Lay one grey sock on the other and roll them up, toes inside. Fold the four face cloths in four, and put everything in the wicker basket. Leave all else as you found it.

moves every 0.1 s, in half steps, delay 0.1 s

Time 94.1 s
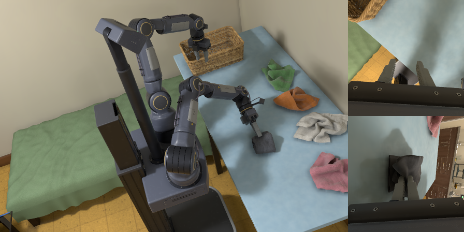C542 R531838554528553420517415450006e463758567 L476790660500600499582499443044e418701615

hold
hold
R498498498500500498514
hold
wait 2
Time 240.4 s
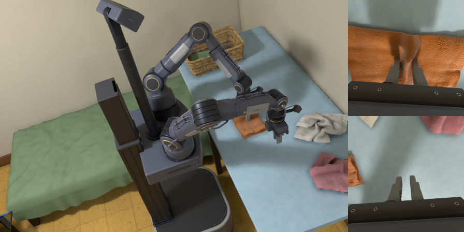C542 R545806518500600500526500403016e480718484 L521845594500600500527500404025e481730632

hold
L496506503500500500493
hold
L496506503500500500495
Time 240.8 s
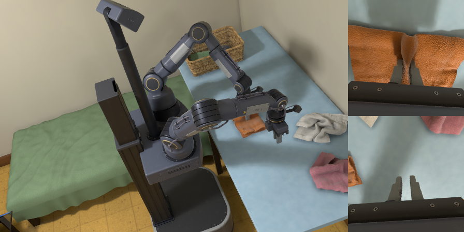C542 R545806518500600500526500403016e480718484 L521844594500600499527499404013e481729632

hold
L496506503500500502497
hold
L496506503500500500497
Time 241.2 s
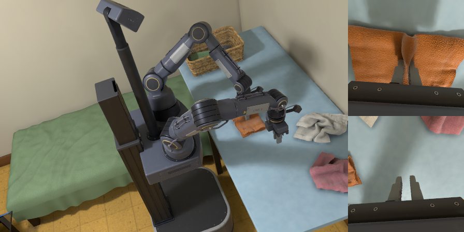C542 R545806518500600500526500403016e480718484 L521844594500600499527499404010e481730632

hold
L496504503502500500497
L496506503502500502497
L496506503500500500497
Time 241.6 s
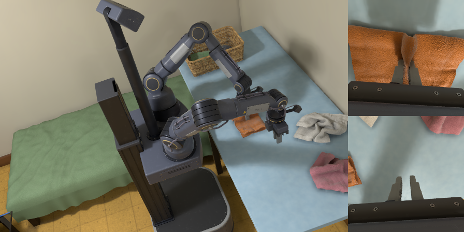C542 R545806518500600500526500403016e480718485 L521844594500600500527500404010e481729632

hold
L496506503500498500497
hold
hold
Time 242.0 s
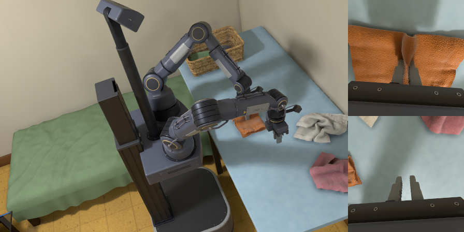C542 R545806518500600500526500403016e480718485 L521844594500600499528499404009e481729632

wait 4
L498492502
L496482503
L496468503500502500500
L496452501
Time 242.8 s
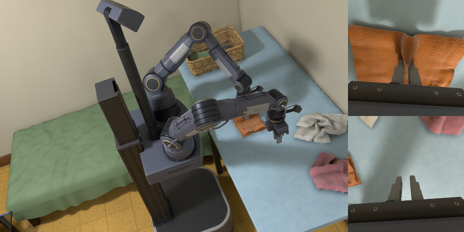C542 R546807518500600500526500403016e480718485 L521843594500600500528500404010e480729632

L498438500
L498434502
L499432504502504500500
L497430506502508502500
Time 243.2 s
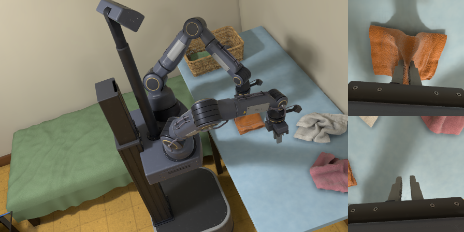C542 R545806518500600500526500403016e480718485 L520831594500600500527500404010e475723634

L496432515500510502500
L493430521500512500500
L491432527500514500500
L490436530500514500500
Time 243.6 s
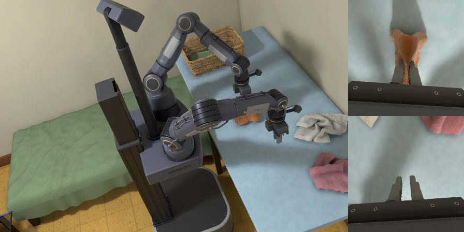C542 R546806518500600500526500403016e480718485 L520816597500600500520500402009e468716638

L490440532500514500500
L488442534500516500500
L487444536500522500500
L485450536500528500500
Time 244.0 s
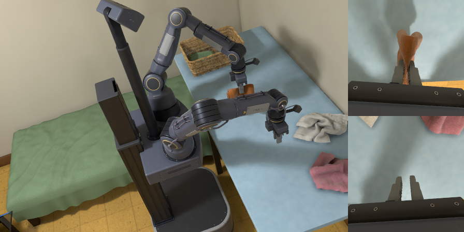C542 R546806518500600500526500403016e480718485 L518803603500600500510500400009e459712643

L483452539500532502497e470492530
L481452541500534502500
L477454543500534500500
L473458544500532500500
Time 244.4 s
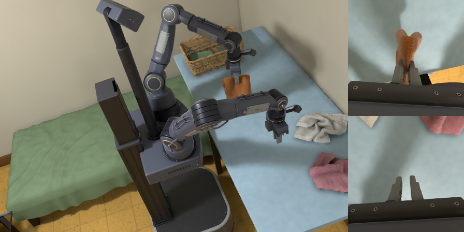C542 R546806518500600500526500403016e480718484 L515793611499600500487500401009e452709650

L472460548500532500500
L472462548500532500500
L474468546500530500500
L475474542500526500500
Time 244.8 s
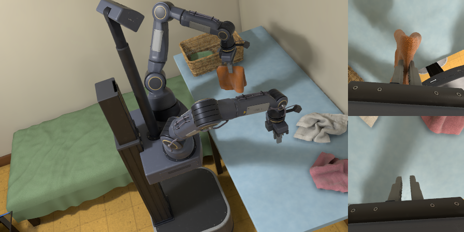C542 R545806518500600500526500403016e480718484 L510784621500600500465500406009e441706654

L480480533500520500500
L485486524500514502500
L491494511500508502500
L497498504
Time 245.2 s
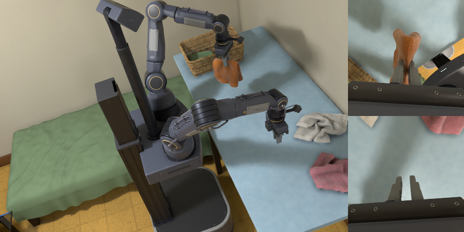C542 R545806518500600500526500403016e480718484 L506780628499600500451500413009e435705656

hold
hold
hold
hold
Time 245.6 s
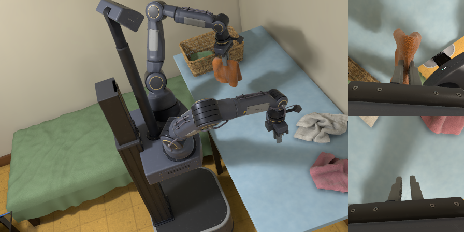C542 R545806518500600500526500403016e481718485 L506780629499600500450500413009e434705656

hold
hold
L493496511500504500500
L489494526500508500500
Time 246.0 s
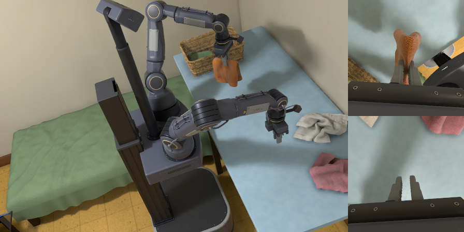C542 R545806518500600500526500403016e480718484 L506780629499600500450500413009e434705656

L483494543498512500500
L479494555498514500500
L477492568498518500497
L473490574498520500500
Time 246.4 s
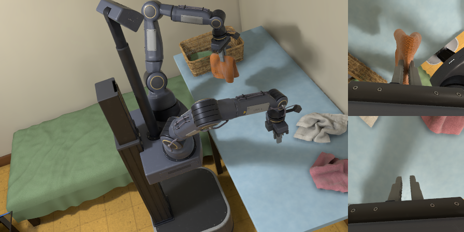C542 R545806518500600500526500403016e480718484 L502779639499600500443499418009e429704657

L472492578498520502500
L470494581500520502500
L470494579500520500500
L470494577498522500500
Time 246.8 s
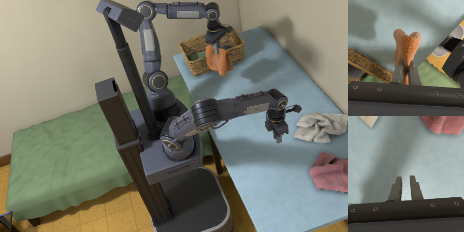C542 R545806518500600500526500403016e481718485 L496777658498600499430498428009e420703658

L469496575498522502500
L470498577498520502500
L468498577500520500500
L466498577500522500500
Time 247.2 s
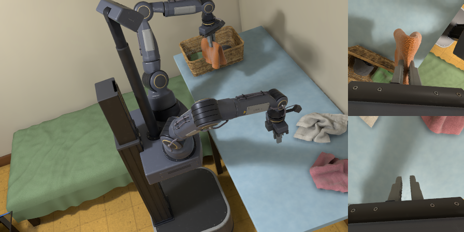C542 R545806518500600500526500403016e481718485 L491777672497600497422496438009e417703658

L466498575500522502500
L467500575498520502500
L466502577499518504500
L459502584497516506500
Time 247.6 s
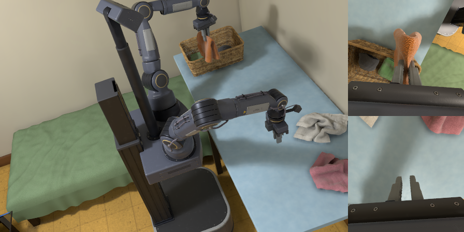C542 R545806518500600500526500403016e481718484 L483777691495600497413494451009e416704660

L455504585497516508500
L453508589497516508500
L453512587497516508500
L453514585497516508500
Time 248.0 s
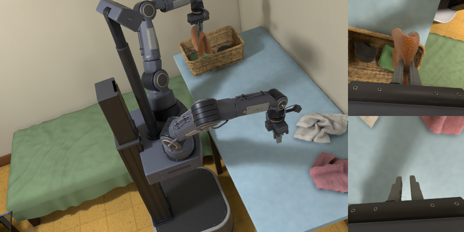C542 R545806518500600500526500403016e481718484 L475778707489599495409488460009e418706664

L457516574497516508500
L462520564497514508500e511526537
L472522548497514508500
L480528533497512510500
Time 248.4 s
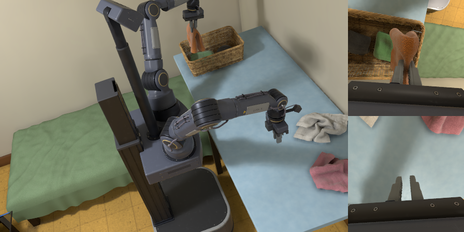C542 R545806518500600500526500403016e481718485 L466782723483598494406482470009e422710671

L488542520496508517500
L491558509495504521500
L493570505495502521500
L492568503496500517500
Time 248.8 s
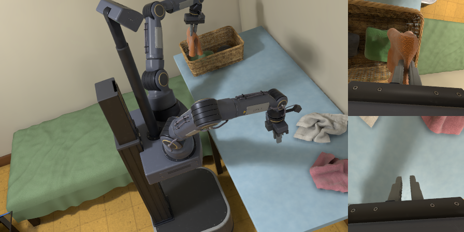C542 R545806518500600500526500403016e480718484 L464793727470595492408469476009e427716678

L494556501498500514500
L496538499499500510500
L498518498
hold
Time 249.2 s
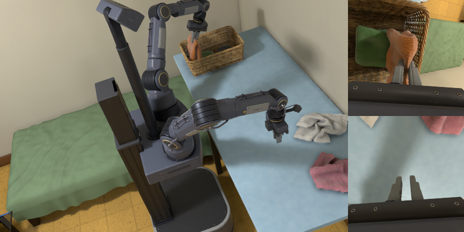C542 R545806518500600500526500403016e480718485 L463804727462592490411461476009e432722682

hold
hold
hold
L498498498498500502500
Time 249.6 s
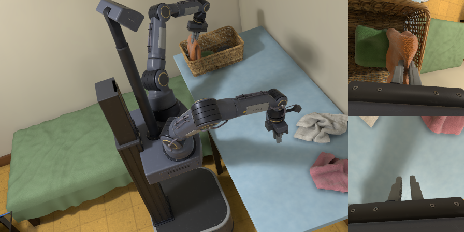C542 R545806518500600500526500403016e480718485 L463804727462592490411461476009e432722682

hold
L500504498
L500512498500500502500
L502522498499500504500
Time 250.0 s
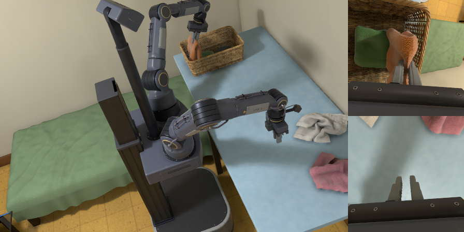C542 R545806518500600500526500403016e480718485 L463805727461592490411460476009e433723683

L506530499497500506500
L512534500497500508500
L516536502497500508500
L525534505497500508500
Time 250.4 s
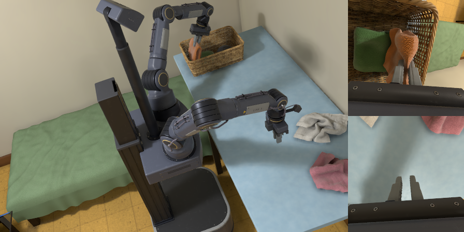C542 R545806518500600500526500403016e480718485 L466812727457590488413455477009e437727685

L533528508499500508500
L540526509499500508500
L540528509499500506500
L540532509499502506500
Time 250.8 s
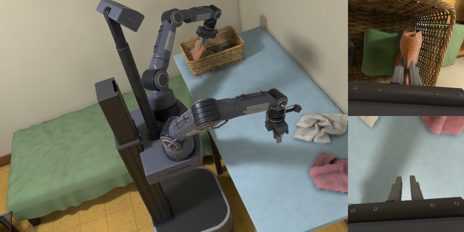C542 R545806518500600500526500403016e480718485 L473818729452587486416450477009e445737689

L536532509
L531536508499500504500
L525538507499500504500
L521540503
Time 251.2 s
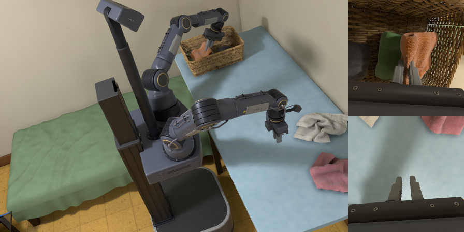C542 R545806518500600500526500403016e480718485 L481826731449585486418447478009e454748690

L514538502500500502500
L506532501
L502524502
L500512500
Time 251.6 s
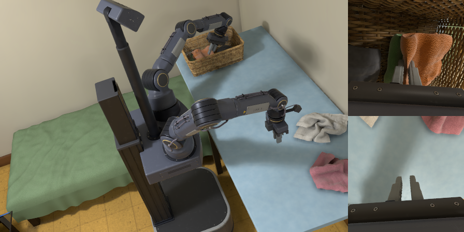C542 R545806518500600500526500403016e480718485 L484834732448584485418446478009e459758691

hold
L500500498
hold
L498498498500500500517
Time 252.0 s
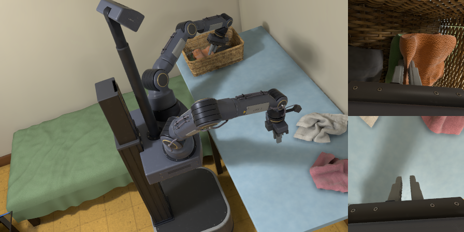C542 R545806518500600500526500403016e480718485 L484835732448584486418446478009e460759691

hold
hold
hold
hold
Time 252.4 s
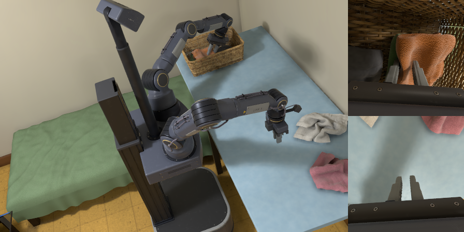C542 R545806518500600500526500403016e480718485 L484835732448584485418446478026e460759691

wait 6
L499498496
hold
hold
hold
L508490501
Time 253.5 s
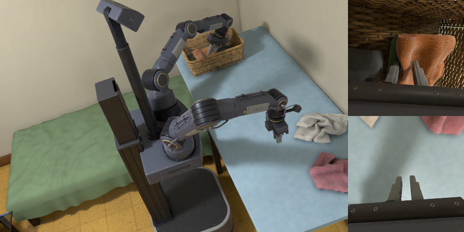C542 R545806518500600500526500403016e480718485 L484835732448584485418446478026e460759691

L517480504
L523468505500500498500
L521460505501500496500
L510450503506500483500
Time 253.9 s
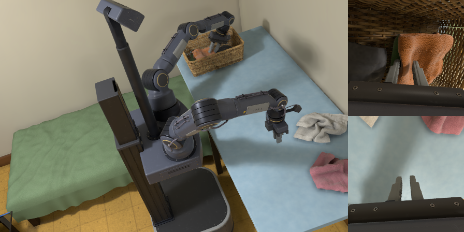C542 R545806518500600500526500403016e480718485 L488831733449585485418447478026e462761690

L500444498508500471500
L489438495509500464500
L485444494510500466500
L479442497510500468500
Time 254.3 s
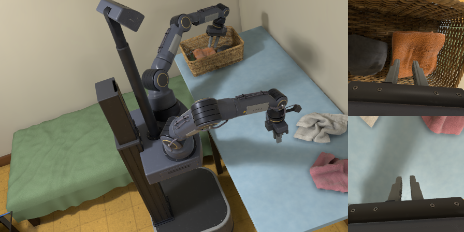C542 R545806518500600500526500403016e480718485 L488820733464593490410463476026e452744689

L474442501509500473500
L467440506507500475500
L459442509505500477500
L455446512503500479500
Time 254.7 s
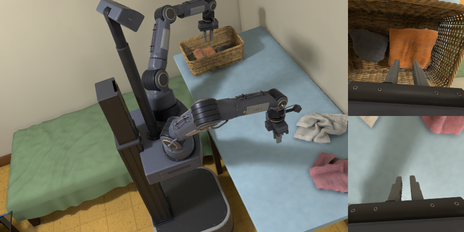C542 R545806518500600500526500403016e480718485 L483808733485599497405485474026e436727685

L457454512504500481500
L465464511504500485500
L475474507503500490500
L486486504
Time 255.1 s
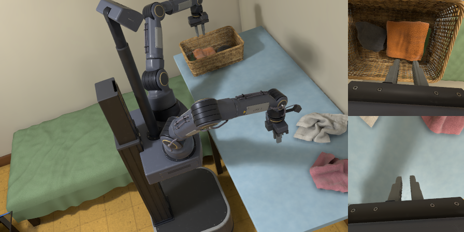C542 R545806518500600500526500403016e480718485 L475798736498600500403498474026e425719681

hold
hold
hold
R498500502500504500536 L498496488500494500526
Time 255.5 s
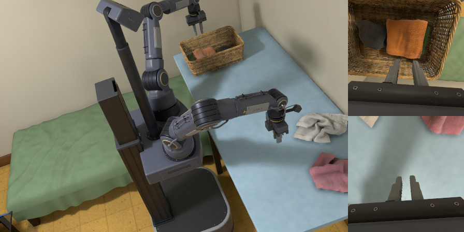C542 R545806518500600500526500403016e481719485 L474797737500600500403500474026e423718680

R501500506500508500500 L503494473500488500500
R504500512500514500500 L509490459500480500500
R506500515500518500500 L513490446500474500500
R509502521500522500500 L513488434500466500500
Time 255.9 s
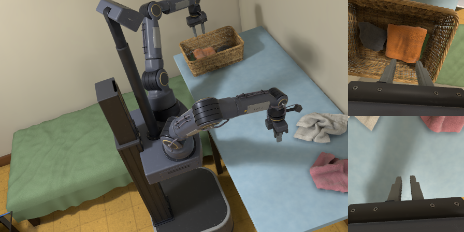C542 R546807520500600500518500402025e482719485 L475795730500600500407500464048e423715677

R509502523500526500500 L515486427500464500500
R509502523500528500500 L516486425500462500500
R511504523500528500500 L516488425500462500500
R511506525500528500500 L515490427500460500500
